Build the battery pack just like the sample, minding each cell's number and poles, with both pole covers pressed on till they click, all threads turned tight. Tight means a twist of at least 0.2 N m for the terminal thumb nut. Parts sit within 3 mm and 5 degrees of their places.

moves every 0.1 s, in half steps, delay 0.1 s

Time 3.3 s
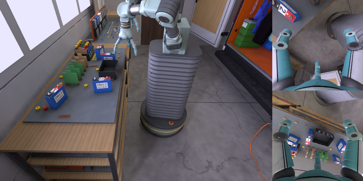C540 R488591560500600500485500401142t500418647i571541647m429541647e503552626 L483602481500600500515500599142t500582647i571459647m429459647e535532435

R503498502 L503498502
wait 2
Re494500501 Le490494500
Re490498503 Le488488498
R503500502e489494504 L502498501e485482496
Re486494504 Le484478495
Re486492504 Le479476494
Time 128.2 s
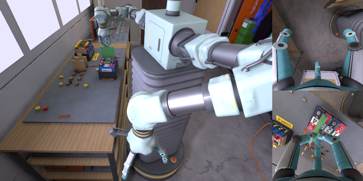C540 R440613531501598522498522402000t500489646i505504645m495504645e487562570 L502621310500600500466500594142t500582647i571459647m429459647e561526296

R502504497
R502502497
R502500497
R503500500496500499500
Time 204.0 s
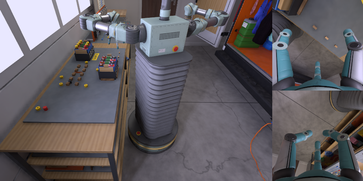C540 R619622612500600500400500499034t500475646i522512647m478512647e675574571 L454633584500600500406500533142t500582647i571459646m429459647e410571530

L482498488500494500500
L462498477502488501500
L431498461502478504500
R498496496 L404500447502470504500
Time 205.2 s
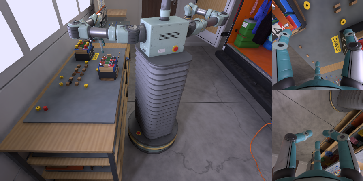C540 R618622612500600500400500499034t500475646i522512647m478512647e674574571 L410634561494600503401494485142t500582647i571459646m429459647e401576488

L358500421505454507500
L357502420506454505500
L357510423508454506500
L362524424508456506500
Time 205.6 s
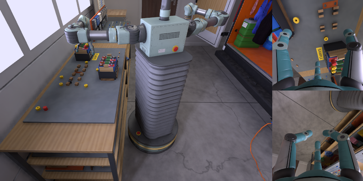C540 R618622612500600500400500499034t500475646i522512647m478512647e674574571 L387634549490599504408493461142t500582647i571459646m429459647e402578476

L372550429506460505500
L389578437506464505500
L415606453505472504500
L444620468505480504500
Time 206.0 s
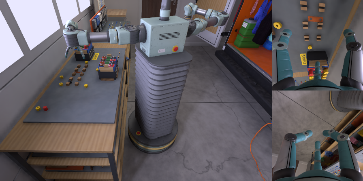C540 R618622612500600500400500499034t500475646i522512647m478512647e674574571 L367643539487599505419493442142t500582647i571459646m429459647e403580471

L469610481
L487590490
L498558496
L501534498
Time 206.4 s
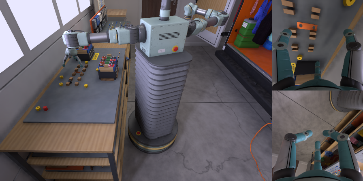C540 R618622612500600500400500499034t500475646i522512647m478512647e674574571 L361660536486599506423493436142t500582647i571459646m429459647e402582473

L503516500
L502508497
hold
hold
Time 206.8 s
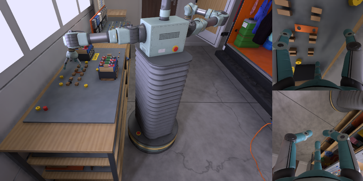C540 R618622612500600500400500499034t500475646i522512647m478512647e674574571 L361664535485599506423492436142t500582647i571459646m429459647e402583474

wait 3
L503496500
hold
hold
L504512498
L505528497
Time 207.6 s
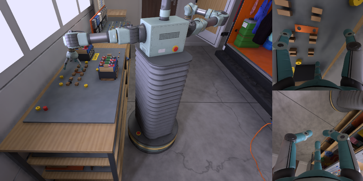C540 R618622612500600500400500499034t500475646i522512647m478512647e674574571 L361664536485599506423493436142t500582647i571459646m429459647e402583474

L505538497497500500500
L504538495
L501524498
L500512497
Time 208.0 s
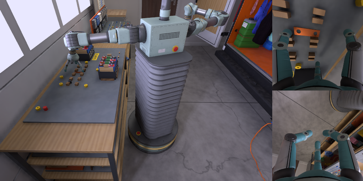C540 R618622612500600500400500499034t500475646i522512647m478512647e674574571 L362670535485599505423492436142t500582647i571459646m429459647e402584476

L492502497
L482498494
L471498492
L462498490
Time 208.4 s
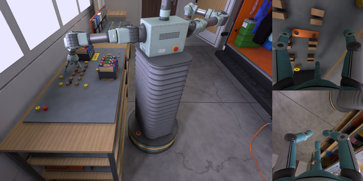C540 R618622612500600500400500499034t500475646i522512647m478512647e674574571 L359671535486599505423492436142t500582647i572458646m429459647e402585477

L459498491i499501501
L456498491
L456498491i498502501
L455498490
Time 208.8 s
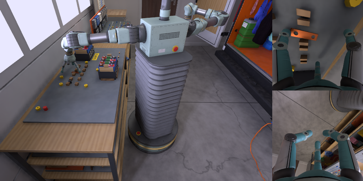C540 R618622612500600500400500499034t500475646i522512647m478512647e674574571 L353671533486599505423492436142t500582647i572458646m429459647e402585480

L455498490
L455498490i498502501
L455498490
L456498488i498503501
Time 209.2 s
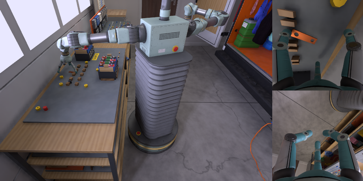C540 R618622612500600500400500499034t500475646i522512647m478512647e674574571 L345671532486599505423492436142t500582647i572458646m429459647e401587484

L460498489
L466496491
L478496495
L488496496
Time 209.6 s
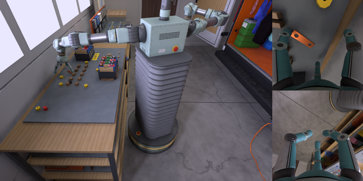C540 R618622612500600500400500499034t500475646i522512647m478512647e674574571 L340671531486599505423492436142t500582647i571460646m429459647e401588488

L497494498i498501501
L500490497
L501480498
L501472498i499500501
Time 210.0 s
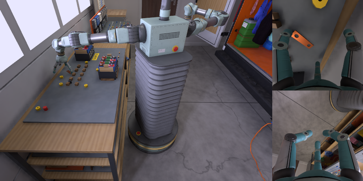C540 R618622612500600500400500499034t500475646i522512647m478512647e674574571 L339670530485599505423492436142t500582647i570461647m429459647e401588488

L503464500i501499500
L501460498
L503468500i501499499
hold
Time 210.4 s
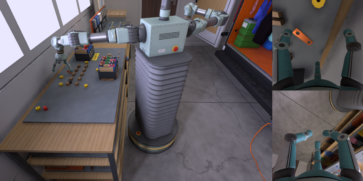C540 R618622612500600500400500499034t500475646i522512647m478512647e674574571 L339665530485599505423492436142t500582647i571460647m429459647e401586486

L503490500
hold
hold
hold
L504480498500512500500t500491500i492504500m507504500
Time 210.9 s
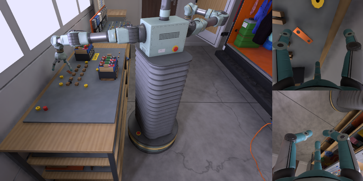C540 R618622612500600500400500499034t500475646i522512647m478512647e674574571 L339664531485599505423492436142t500582647i571459647m429459647e401586486

L505466497497526500500t500488500i489506500m511506500
L507460498494546501500i490506500m510506500
L508466496493560499500t500492499i491505499m509505499
L511478496490574500500t500494500i490506500m510506500
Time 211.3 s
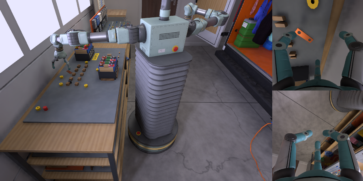C540 R618622612500600500400500499034t500475646i522512647m478512647e674574571 L339659530486599505412490453122t500570647i559466647m441466647e401584484

L511486496491582498500t500494500i490506500m510506500
L512494497490586500500t500494500i489506500m510506500
L511498496491588498500t500493500i490506500m510506500
L512500497490590500500t500492500i490506500m510506500
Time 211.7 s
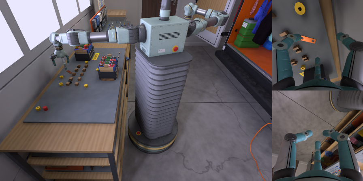C540 R618622612500600500400500499034t500475646i522512647m478512647e674574571 L341658530489599506401490496098t500562647i547473647m452473647e401584484

L511502496491590498500t500492500i490506498m510506499
L512502497493590499500t500491500i490506494m510506495
L511504496493588499500t500491499i490506490m510506491
L511502496494588501500t500491500i489506488m512507487
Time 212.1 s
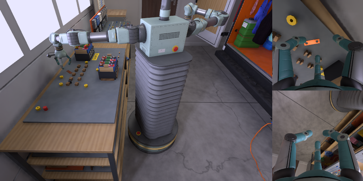C540 R618622612500600500400500499034t500475646i522512647m478512647e674574571 L343659530493600505411491544071t500551647i534480641m465480642e401584484

L512502494496590499500t500490496i496502494m504502494e498494506
L514502496496590499500t500488492i496502495m504502494
L511502496496590499500t500488489
L512502497497590500500t500489491i499500499m501500499
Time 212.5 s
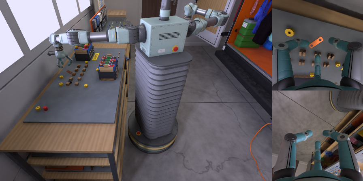C540 R618622612500600500400500499034t500475646i522512647m478512647e674573571 L344660529496600505442493581052t500537640i528484633m472484634e401583484

L511502496498590499500t500489497i491505495m509505495
L511502496498590499500t500503503i499500500m501501500
L511502496500588500500t500502500i501500500
L512502497500588500500t500499497i500501500m501500500
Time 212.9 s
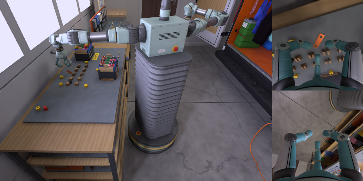C540 R618622612500600500400500499034t500475646i522512647m478512647e674574571 L346661529499600506487494599045t500534638i525486632m475486632e401583485

L514504496501588498500t500497495i502499501m498499501
L512508494501588498500
L511514496503584500500
L510522497503574500500
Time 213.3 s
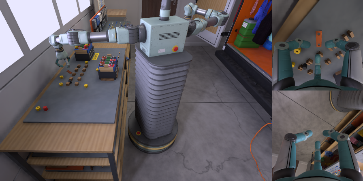C540 R618622612500600500400500499034t500475646i522512647m478512647e674574571 L348662528503600506533494594045t500530633i526485633m474485633e401584485

L507528498503558500500
L507526498500538500500
L504520498
L504512498
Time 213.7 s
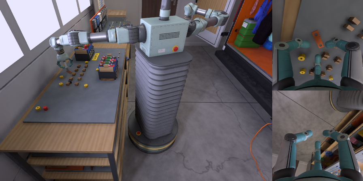C540 R618622612500600500400500499034t500475646i522512647m478512647e674574571 L348667528504600506557493582045t500531633i526485633m474485633e401586487

hold
L502502497
hold
L501498498
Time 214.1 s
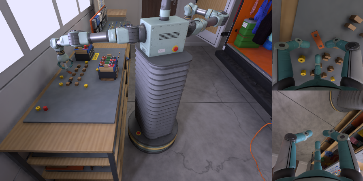C540 R618622612500600500400500499034t500475646i522512647m478512647e674574571 L348668528504600506557493582045t500531633i526485633m474485633e401586487

hold
hold
L502506501502510501500
L502518504502520501500
L502530504502522501500
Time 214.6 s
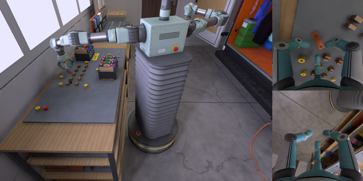C540 R618622612500600500400500499034t500475646i522512647m478512647e674574571 L348669528504600506560493579045t500531633i526485633m474485633e401587488

L502536504500518500500
L502538501
L503534500
L502524497
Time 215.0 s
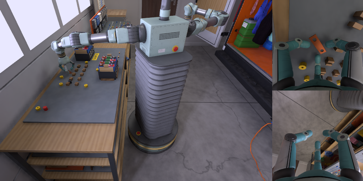C540 R618622612500600500400500499034t500475646i522512647m478512647e674574571 L348675529505600505566493575045t500531633i526485633m474485633e401590491

hold
L501502498
hold
Li501499500m499499500
